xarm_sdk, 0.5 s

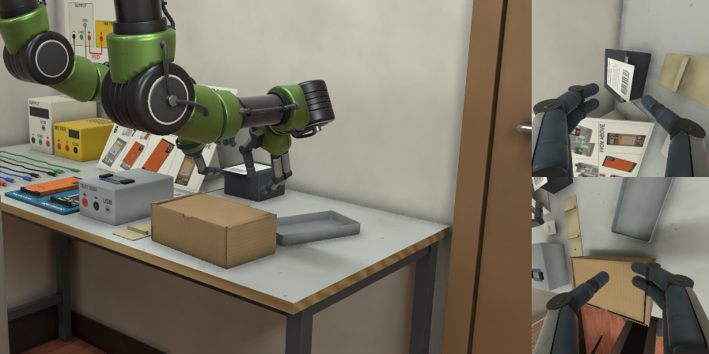R 506 -88 154, 25 41 -88, 7 -91 -41, 30, tips 0 -24 145, 12 23 147, -12 23 147. L 702 216 122, 86 4 -50, -50 -3 -86, 58, tips 0 38 146, 12 -37 147, -12 -37 146. Base. Camera -532 -1018 494, 73 64 -24, 67 -74 3
right.set_servo_cartesian([505.9, -88.3, 153.7, -155.2, -14.8, -2.2])
right.set_gripper_position(203)
right.move_thumb(0.0, -24.2, 145.5)
right.move_index(11.5, 22.9, 146.6)
right.move_middle(-11.5, 23.1, 147.0)
left.set_servo_cartesian([701.9, 215.8, 122.5, -120.3, -0.1, -87.2])
left.set_gripper_position(390)
left.move_thumb(0.0, 38.1, 145.6)
left.move_index(11.5, -37.0, 146.6)
left.move_middle(-11.5, -36.6, 146.4)
base.move(0.0, 0.0, 0.0)

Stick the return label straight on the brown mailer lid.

right.set_servo_cartesian([504.9, -88.4, 154.3, -155.1, -14.9, -2.2])
right.move_thumb(0.0, -24.3, 145.4)
right.move_index(11.5, 23.1, 146.5)
right.move_middle(-11.5, 23.6, 146.9)
left.set_servo_cartesian([703.6, 215.7, 90.3, -119.9, -0.1, -87.2])
left.set_gripper_position(191)
left.move_thumb(0.0, 22.0, 145.7)
left.move_index(11.5, -21.3, 146.7)
left.move_middle(-11.5, -20.8, 146.5)
base.move(-0.3, 0.0, 0.0)
